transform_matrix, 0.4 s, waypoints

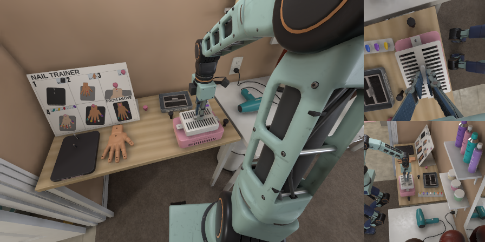R 445 31 133, -1 0 -100, -97 -23 1, 12. Base. Camera -2 131 598, 66 -3 -75, -5 -100 0
matrix: 0.228 -0.974 -0.007 0.445 -0.974 -0.228 0.004 0.031 -0.005 0.006 -1.000 0.133; gripper: 0.012
base: 0.000 0.000 0.000

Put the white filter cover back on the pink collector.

matrix: 0.228 -0.974 -0.007 0.445 -0.974 -0.228 0.004 0.031 -0.005 0.006 -1.000 0.124; gripper: 0.000
